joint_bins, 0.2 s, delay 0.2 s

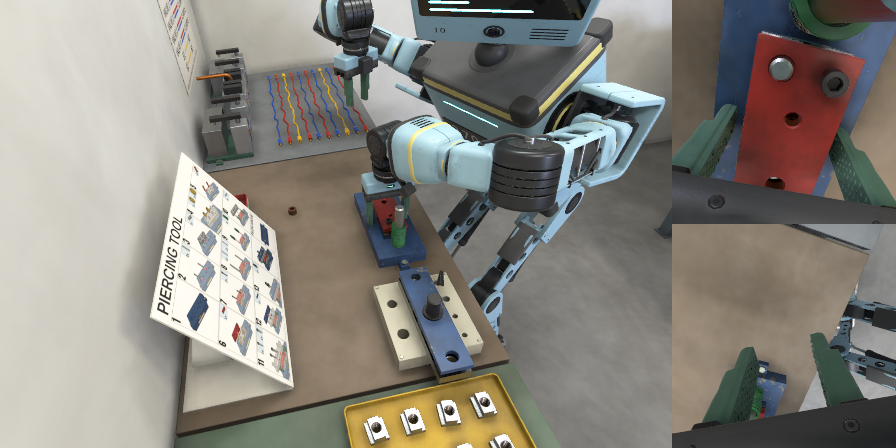R joints 154 66 -84 136 -55 104 -24, 315 -266 217, 1 0 -100, -99 -16 -1, 44. L joints 136 14 -104 108 -80 76 -20, 421 7 42, 0 0 -100, 93 -36 0, 75. Torso joints 333. Camera 885 596 681, -36 -66 -66, -85 53 -7

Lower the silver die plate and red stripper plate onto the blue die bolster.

128 128 128 128 128 128 128 101 134 129 134 129 135 134 127 174 128
